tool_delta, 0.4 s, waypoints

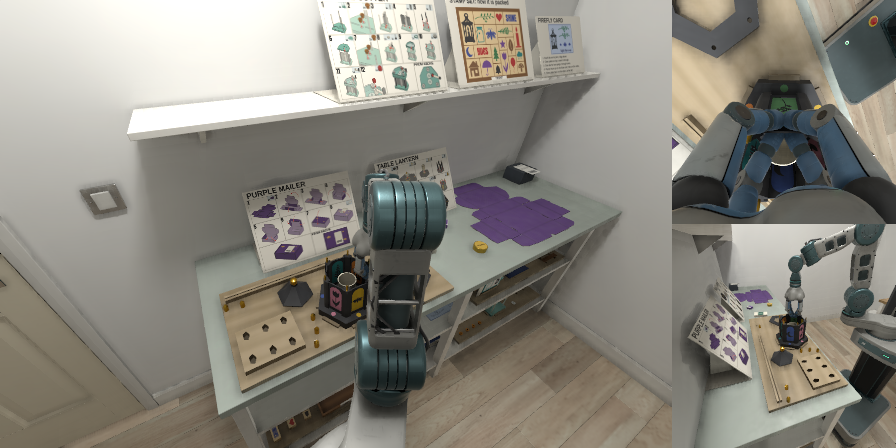R 98 595 584, 0 100 -1, -72 0 -69, 5, tips 0 -12 156, 11 0 158, 0 12 157, -12 0 157. Base. Camera 752, 0 58 81, 100 0 0

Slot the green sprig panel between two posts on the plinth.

R501501505500500500495t500508496i484500491m502486492r514500492 B500500500
